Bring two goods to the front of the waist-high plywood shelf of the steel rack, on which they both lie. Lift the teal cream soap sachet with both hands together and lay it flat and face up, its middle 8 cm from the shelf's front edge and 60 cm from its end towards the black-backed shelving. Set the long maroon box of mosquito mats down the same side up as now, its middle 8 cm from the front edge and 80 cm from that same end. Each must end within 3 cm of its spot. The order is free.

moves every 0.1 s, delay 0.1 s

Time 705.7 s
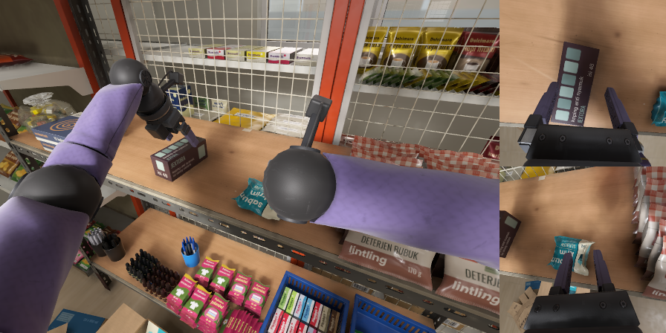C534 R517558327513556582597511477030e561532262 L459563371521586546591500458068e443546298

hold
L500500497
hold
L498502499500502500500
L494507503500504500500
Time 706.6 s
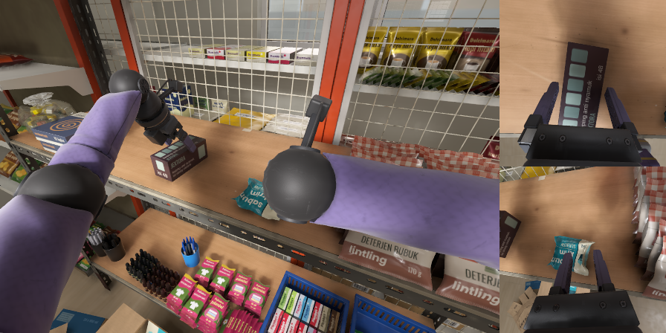C534 R517558327513556582597511477030e561532262 L457569373524587544588500453068e444546298

L501513496
L501505496
hold
hold
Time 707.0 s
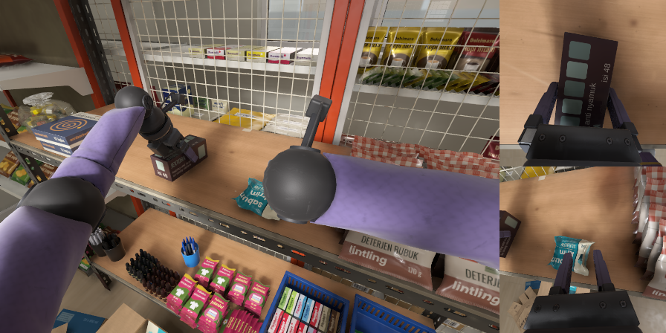C534 R517558327513556582597511477030e561532262 L457575373523587544588500453068e443550298

L500499497500500500497
hold
L501499497500500500497
hold
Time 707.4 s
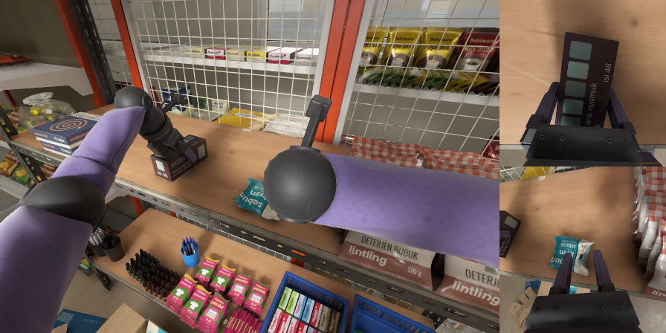C534 R517558327513556582597511477030e561532262 L457575373523587544588500453062e443550298

L501499496500500500497
hold
L500499497501500500497
hold
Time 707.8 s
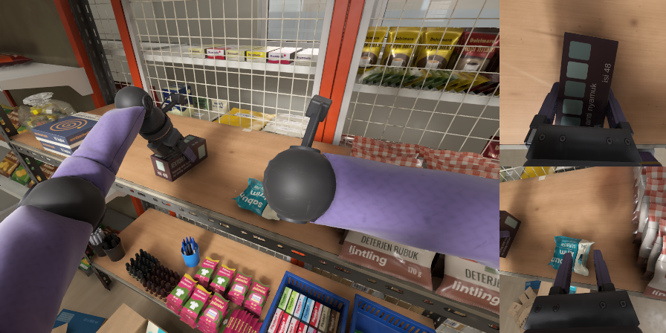C534 R517558327513556582597511477030e561532262 L457575373523587544588500453057e443550298

L501499496500500500497
hold
L501499497500500500497
hold
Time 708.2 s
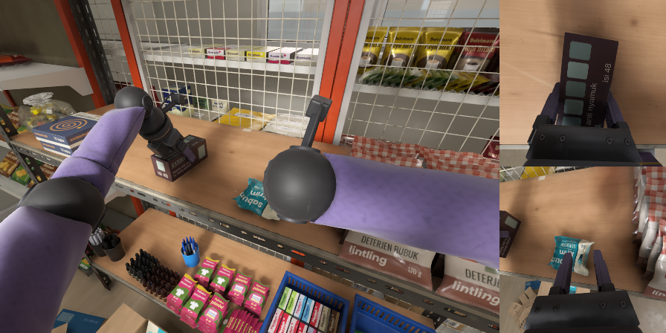C534 R517558327513556582597511477030e561532262 L457575373524587544588500453053e443550298

L501499497500500500497
hold
L500499496500500500497
hold
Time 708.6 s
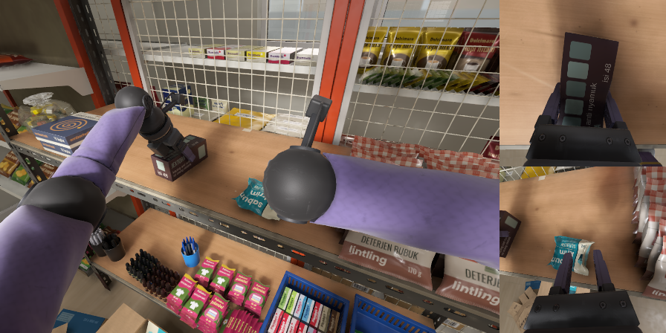C534 R517558327513556582597511477030e561532262 L457575373524587544588500453051e443550298

L501499497500500500497
hold
L501499496501500500497
hold
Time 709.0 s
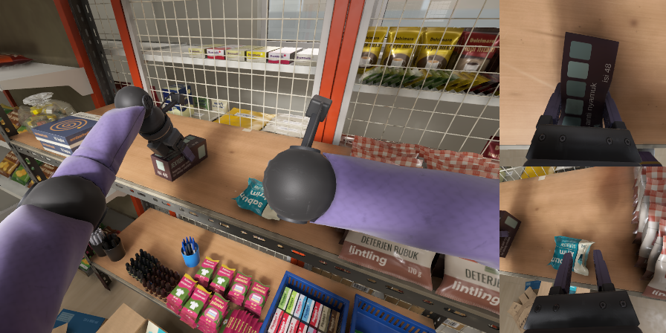C534 R517558327513556582597511477030e561532262 L457575373524587544588500453049e443549298

L501494497500500500490
L501487496500500500490
L502483495500500500506
L502489495
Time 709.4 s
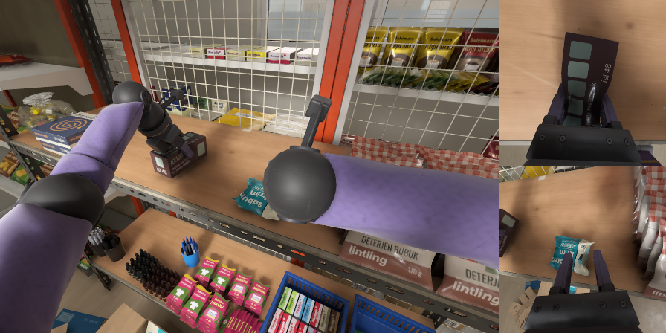C534 R517558327513556582597511477030e561532262 L457572373524587544588500453043e443549298

hold
hold
L501499497500500500497
hold
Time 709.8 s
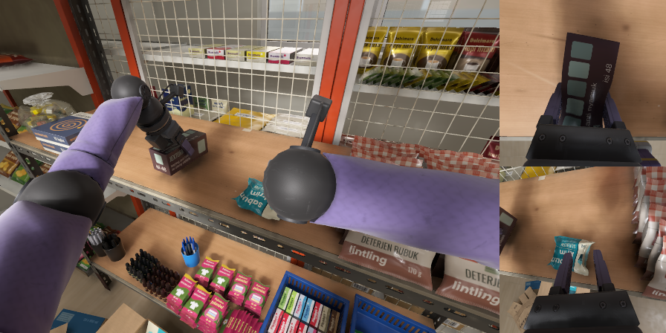C534 R517558327513556582597511477030e561532262 L458570373524587544588500453049e443548298

hold
L502495495
L503490493
L502491494
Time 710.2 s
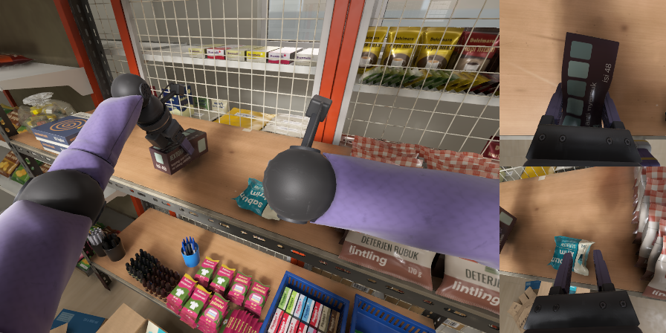C534 R517558327513556582597511477030e561532262 L458569372524587544588500453047e443547298

hold
hold
L507500490501499500500
L514502481
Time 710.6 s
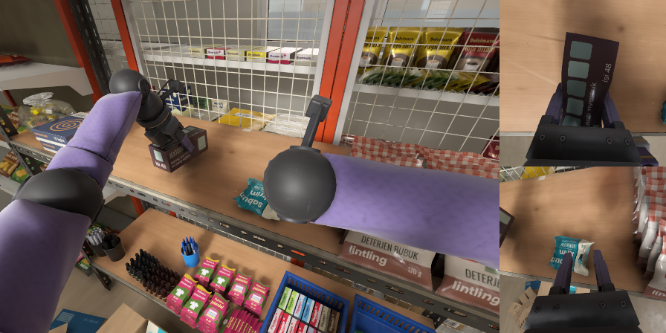C534 R517558327513556582597511477030e561532262 L459568371524587544588500453047e443547298

L518506476
L518511476
L512514483
L506515491500501500521
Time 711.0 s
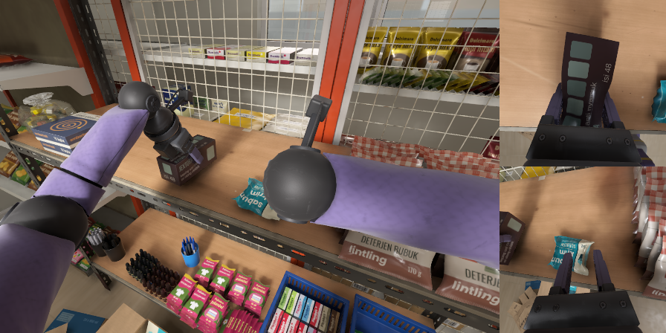C534 R517558327513556582597511477030e561532262 L466571363523586545589501454047e437555294

L503509496
hold
hold
hold
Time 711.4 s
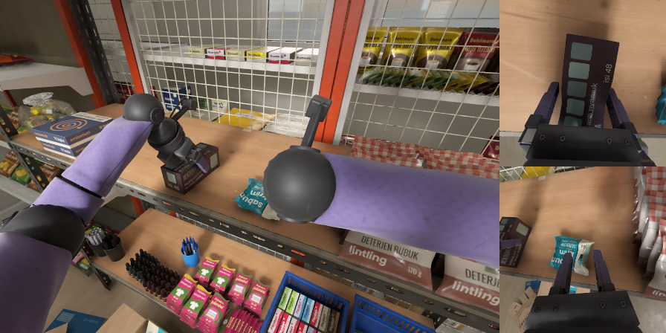C534 R517558327513556582597511477030e561532262 L467575362523586545588501453068e436557293

L500499498
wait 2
L500490498
L500480497
L501473496
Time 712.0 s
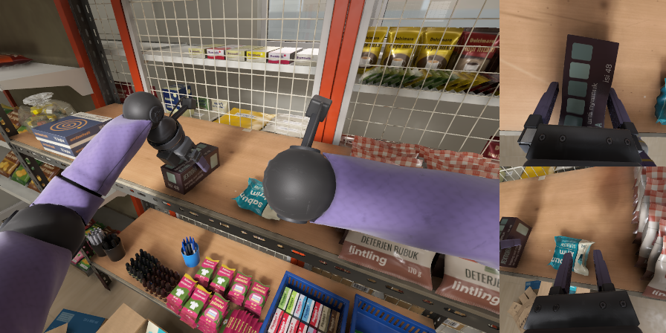C534 R517558327513556582597511477030e561532262 L466573362523586545588500453068e436556293

L501469493
L500467488
L499468484
L499474485
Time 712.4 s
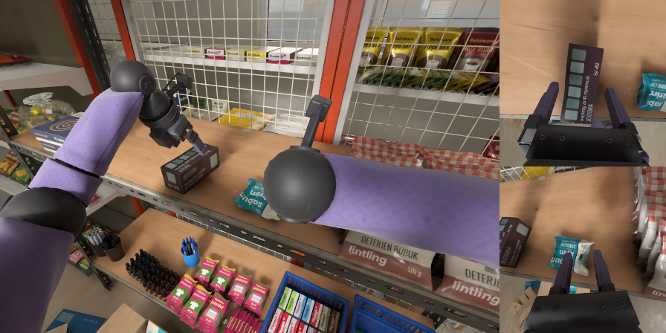C534 R517558327513556582597511477030e561532262 L466559359523586545588501453068e437550295

L500482489
L501491493
hold
hold
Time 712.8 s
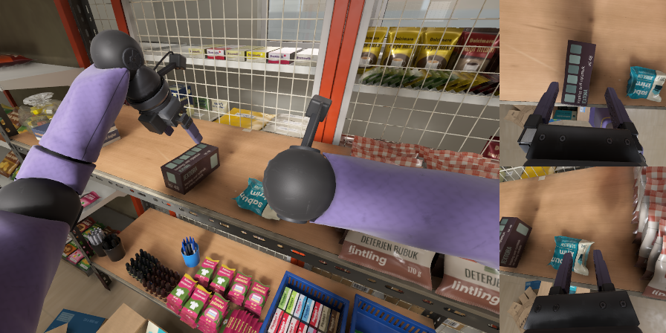C534 R517558327513556582597511477030e561532262 L466552355523586545588501453068e437548295

hold
hold
hold
hold
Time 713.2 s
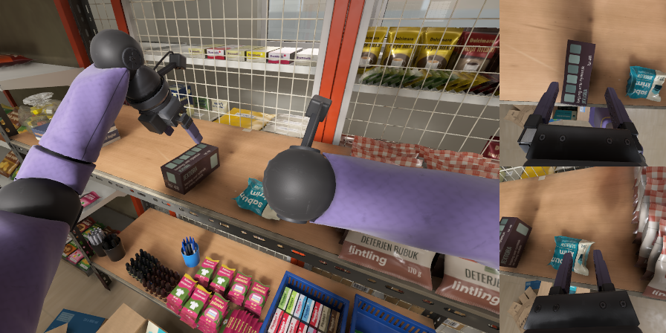C534 R517558327513556582597511477030e561532262 L466552355523586545588500453068e437548295

hold
hold
hold
hold
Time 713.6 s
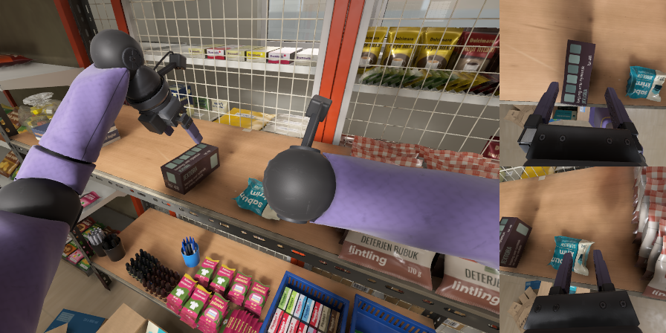C534 R517558327513556582597511477030e561532262 L466552355523586545588500453068e437548295

done
